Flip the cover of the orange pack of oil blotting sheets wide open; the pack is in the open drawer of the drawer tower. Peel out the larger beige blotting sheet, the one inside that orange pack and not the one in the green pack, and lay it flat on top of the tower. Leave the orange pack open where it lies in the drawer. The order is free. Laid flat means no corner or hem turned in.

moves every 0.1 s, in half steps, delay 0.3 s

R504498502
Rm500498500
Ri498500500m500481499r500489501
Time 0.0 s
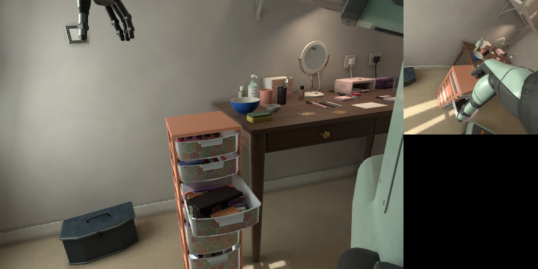C520 R442485406500600500553500585096t515488623i521606624m504606625r487607622e451443369

Ri496500500m500456485r500458494
Ri495500500m502445462r502437467
Rm502459456r503449447
Ri498500500m502482469r502478457
Rr501496479
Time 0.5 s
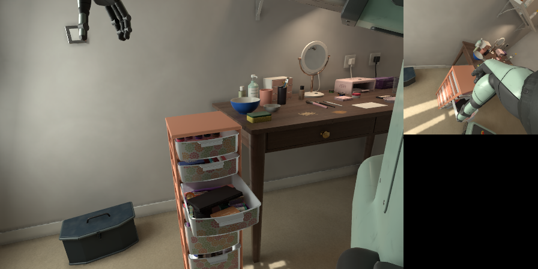C520 R442486406500600500553500585086t515488623i518605624m504572617r487577620e451443369

Rm500499494r500499493
Rm500500495r500500495
R503502499
R503516499e500518500
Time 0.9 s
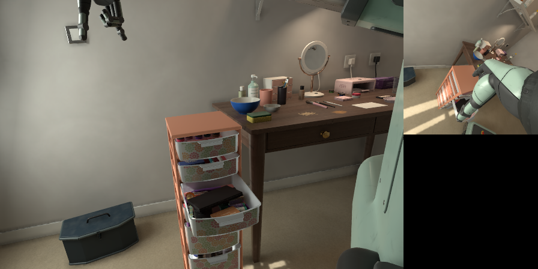C520 R442486406500600500553500585072t515488623i516605624m506543578r490540570e451443369

R503534499e498538499
R502552501e500556500
R504562502e500564500
R504564502e500566500
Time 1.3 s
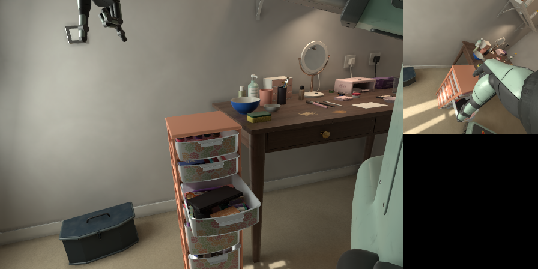C520 R442487406500600500553500585072t515488623i515605624m506543574r490540566e451444369

R504560500e502562501
R503546499e500550500
R502528501
hold
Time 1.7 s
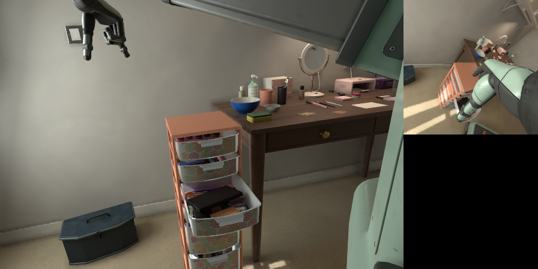C520 R442498406500600500553500585072t515488623i515605624m506543574r490540566e451454369

hold
hold
R519506494500484500500t500502501i500498501
R535514489500468500500t500501500i500499500
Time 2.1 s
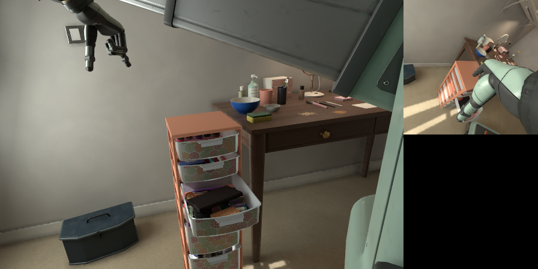C520 R441503406500600500553500585072t515488623i515605624m506543574r490540566e451460369

R553522485500456500500t500511503i500490503m500500499r500500499
R561526483500452500500t500502501i500499500m500500501r500501500
R565530480499450502500t500507502i500496501m501500500
R568532479499450502500t500515502i500487502m500500498r500500498
R568534479499450502500t500502501i500501500m500501500r500499500
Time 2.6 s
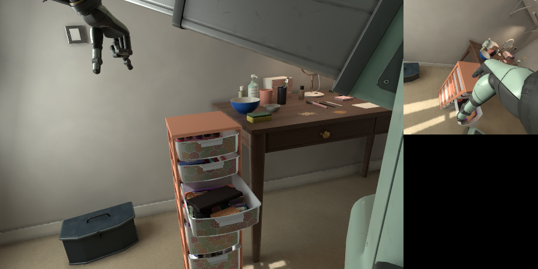C520 R446505405500600500541500591066t515490624i516600626m506543574r490540566e458463366

R567534481500450500500t500506501i500497500m500500498r500500498
R566536483502450501500t500489498i500514497m500500502r500500501
R566536483502452501500t500492498r500500501
R565538484500452500500
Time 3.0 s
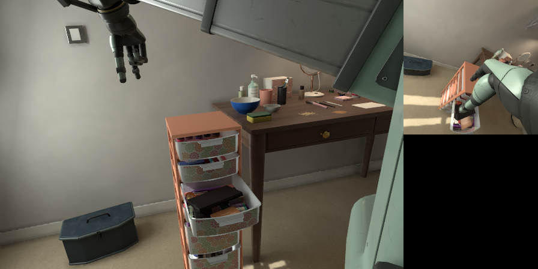C520 R456510401500600500513500599048t515503627i516587628m506544573r490540565e477468361

R563540483500452500500
R564542486500450500500
R562542485499450502500
R561544487499450502500i499500500
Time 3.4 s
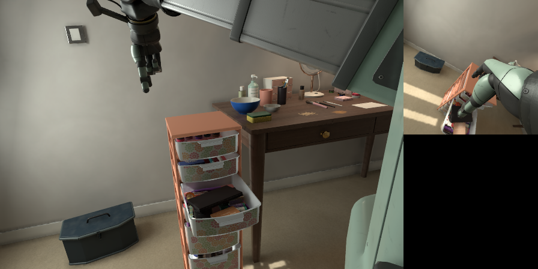C520 R467517398500600500484500599064t515493625i516601625m506544575r490540566e494475358

R559546486499452502500
R558548488500452500500
R557550490500452500500
R555550490500450500500
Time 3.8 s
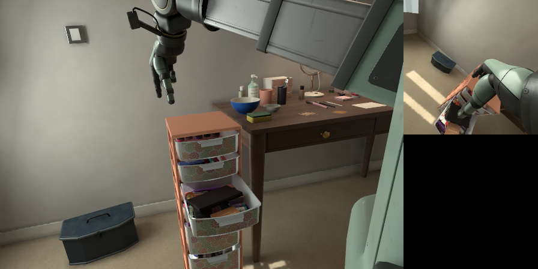C520 R477524395500600500456500590065t515492624i515601625m506544575r490540566e510482357

R554552492500450500500
R552554491500450500500
R549556492500452500500
R547558493499452502500
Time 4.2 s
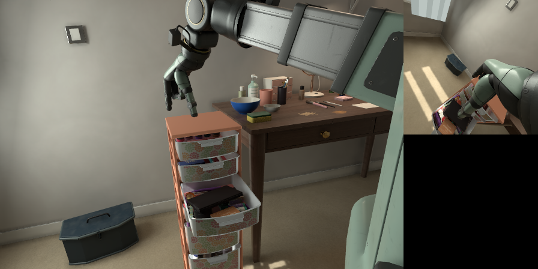C520 R486533393500600500433500574065t515493624i515601625m506544575r490540566e524490358

R546560495500450500500
R543562496500450500500
R539564498500450500500
R537566499500450500500
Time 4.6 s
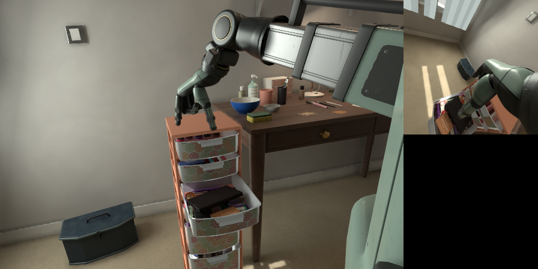C520 R494543392500600500414500552065t515493624i515601625m506544575r490540566e535498362

R534566500500450500500
R530566502500450500500
R528568503500452500500
R525570504500452500500
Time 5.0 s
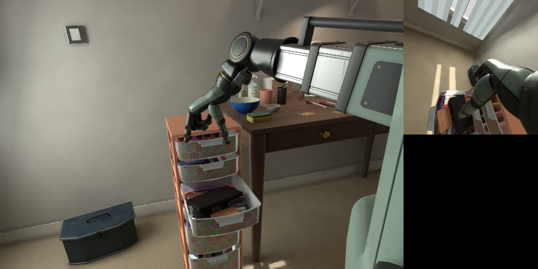C520 R500554391500600500403500525065t515493624i515601625m506544575r490540566e542507367

R522570505500452500500
R518570505498450499500
R514570507498450499500
R511562508500450500500
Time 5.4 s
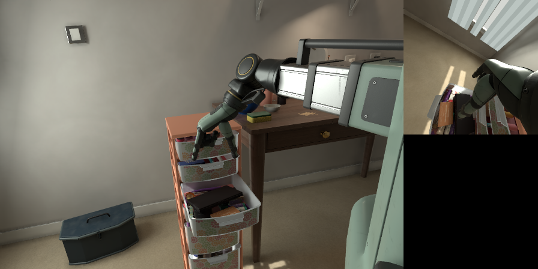C520 R505566391500600501400500497065t515493624i515601625m506544575r490540566e545516374

R508550506500454500500
R505530503500466500500
R504514502
hold
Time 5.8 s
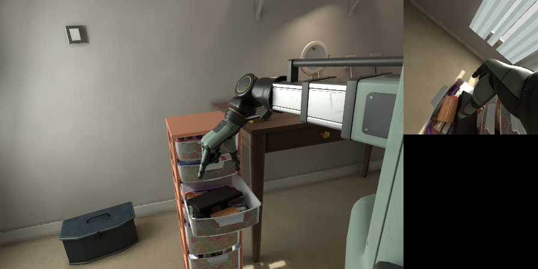C520 R507578392500600500405500468065t515493624i515601625m506544575r490540566e544526383

hold
hold
hold
hold
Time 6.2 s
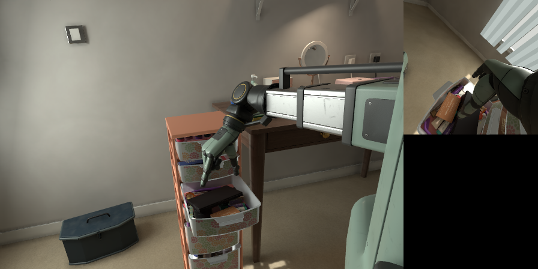C520 R508582393500600500411500454065t515493624i515601625m506544575r490540566e542529387

hold
R504496500
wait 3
R511536501499500502500t500502500
R520574501497500501500t500503501i500498501m500500499
R527604501t500509502i500492502m500500498r500500499
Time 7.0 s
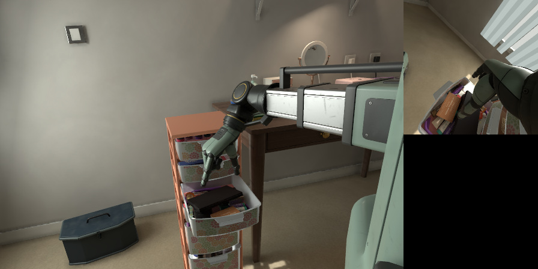C520 R508582393500600500411500454065t515493624i515601625m506544575r490540566e542529387

R525612500495500502500t499500500i500499500m500500499r500500501
R521614500t500504501i500497501r500500499
R514610499t500509501i500493502m500500497r500500497
R511588497497500501500t500497499i500502499m500500501r500500501
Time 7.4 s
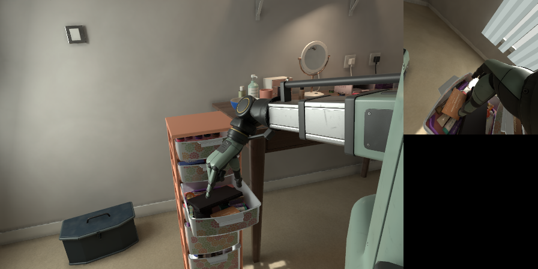C520 R511594393500600499411499454057t515498626i515596626m506544573r490540565e544537387

R506560497r500500501
R504530497r500500502
hold
hold
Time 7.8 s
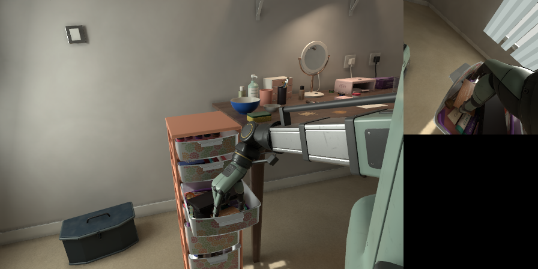C520 R513611393499600496411497454055t515500626i515595627m506543573r490540565e547553388

hold
R502500501
R502504501
hold
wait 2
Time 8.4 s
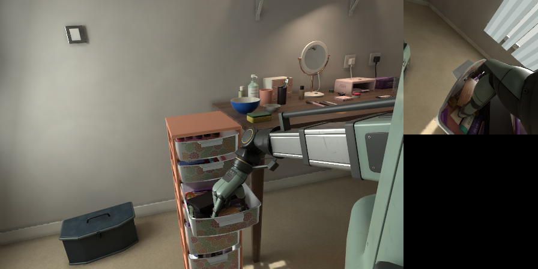C520 R513614392499600496411497454063t515494624i515599625m506544574r490540566e547557388

hold
Rt500504500i500496500
Rt500507500i500492500
Rt500510500i500490500
Rt500505500i500497500
Rt500515501i501485501m500500499r500500499
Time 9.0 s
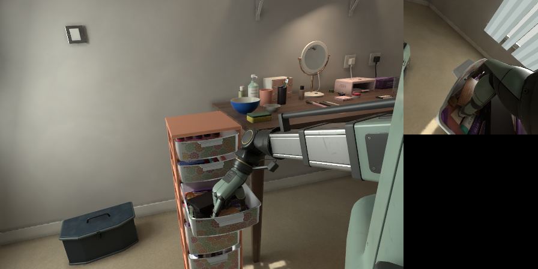C520 R513615392499600496411497454059t515496625i515596625m506544574r490540566e547557389

Rt501530500i502469500m500500497r500500497
Rt502542496i503457495
Rm500500497r500500497
R503498499t503544494i504457493m500500497r500500497
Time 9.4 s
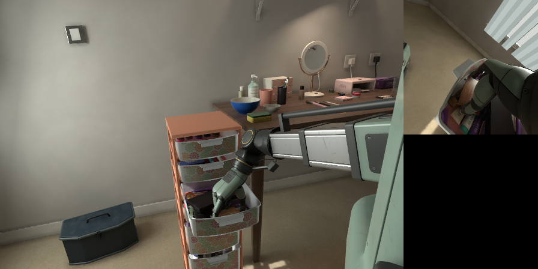C520 R513615392499600496411497454054t515500624i515593625m506544574r490540565e547557389

Rm500500497
Rm500500497r500500497
hold
Rm500500497r500501497
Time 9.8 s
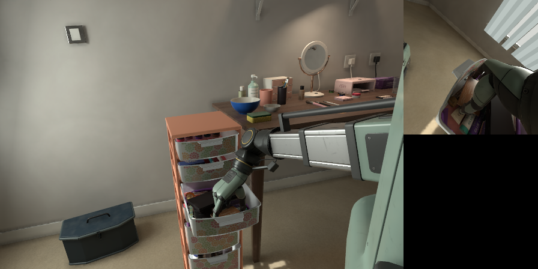C520 R513615392499600496411497454053t515500625i514592625m506544570r490540561e547557389

hold
Rm500500497r500501498
hold
hold
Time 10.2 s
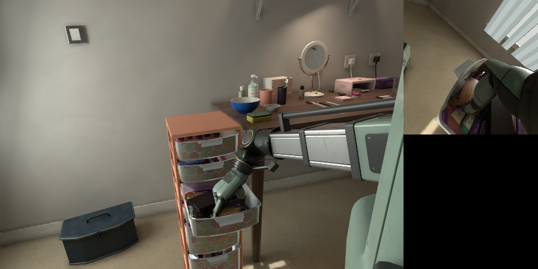C520 R513615392499600496411497454053t515501625i515592626m506544566r490541558e547557388

R503496499511502508500m500501498r500501499
R506496497523502517500
R507494495531502523500
R507496495531502523500
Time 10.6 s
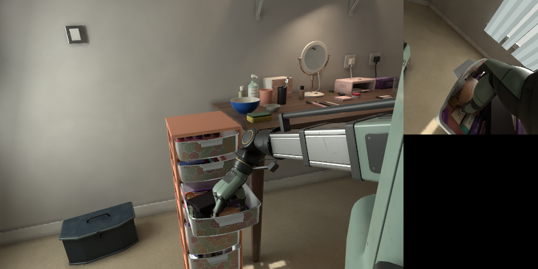C520 R513615392499600496411497454053t516501625i515592626m506544564r490541557e547557388

R504496497511502513500
R501496503489500499500
R499496506473498488500
R498496508465496484500
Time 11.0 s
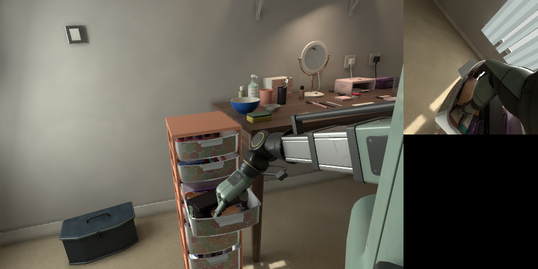C520 R513614392487598512411494455053t516501625i515592626m506545562r490542556e552557381

R500496504471498494500
R501494503479498505500
R500492500486500513500
R500490500490500515500
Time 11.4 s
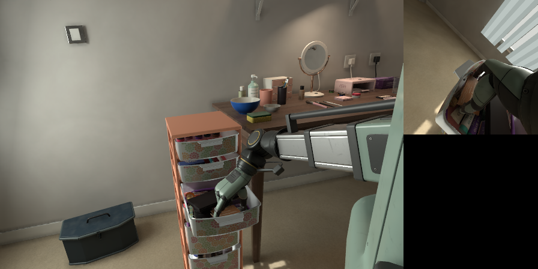C520 R513614393492600498411493455053t516501625i515592626m506545562r490542556e550558386

hold
hold
hold
hold
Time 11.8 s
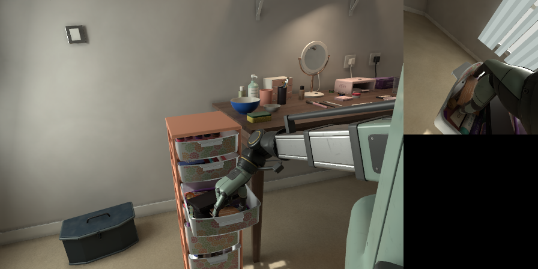C520 R513613392486599490412483456053t516501625i515592626m506545562r490542556e551560391

hold
Rt501522500i501478500
Rt500501500i500499500
Rt500499500i500501500
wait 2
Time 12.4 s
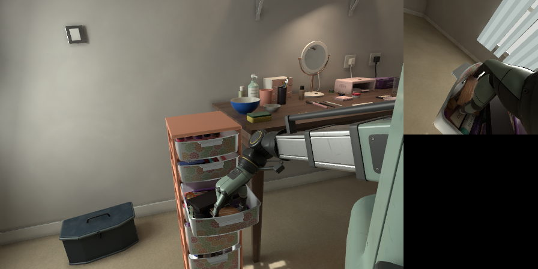C520 R513613392485598490412482456054t516500624i515593625m506545562r490542556e552560391

Ri500499500
hold
hold
R500502500504500493500i500499501
R499506497507500486500
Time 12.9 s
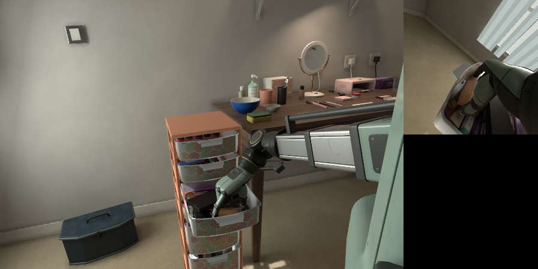C520 R513613392485598490412482456057t515498624i515595625m506545562r490542556e552560391

R497508496509500482500i500498501
R499506497509500482500t500502500
Rt500505501m500499512r500498510
R500500500504500493500t500510501i500493501m500499510r500498508
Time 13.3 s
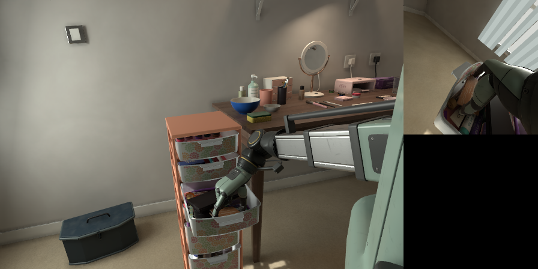C520 R513613392488599491412486456057t515498624i515595626m506545562r490542556e551559390

Rt500514501i500488501m500500504r500500503
Ri501487501m500500497r500500497
Rr500500497
Ri501489501m500500497r500501497
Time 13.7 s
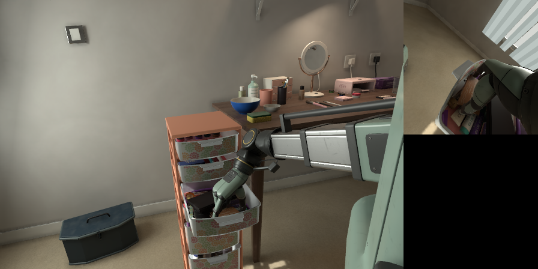C520 R513614392496600495411495455055t515499625i515595626m506543571r490540563e548558389

Rt500511501i500490501m500500497r500501497
Rt500509501i500492501m500500498r500500499
Rt500504501i500496501m500500503r500499503
Rt500498500i500501500m500500506r500499506
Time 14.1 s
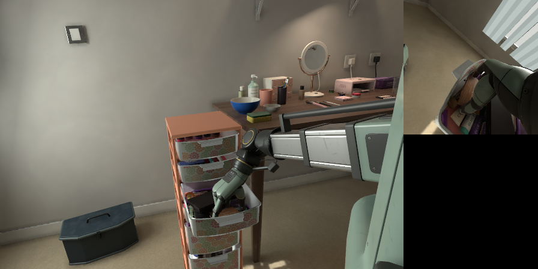C520 R513615392497600495411495455054t515500625i516594626m506543568r490541560e547558389

Rt500496500i500503500m500500506r500499506
R502496501499500502500i500503499m500500505r500500505
R504494502498500504500
R504492502r500500501
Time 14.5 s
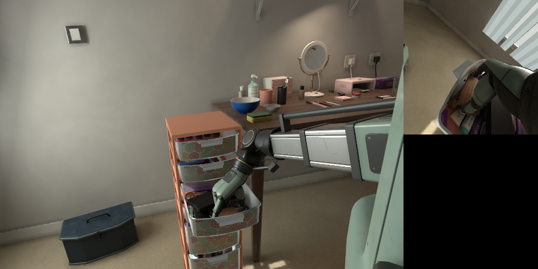C520 R513615392497600495411495455056t515499625i515595626m506543569r490540562e547558389

hold
R503496499
Ri500499501
hold
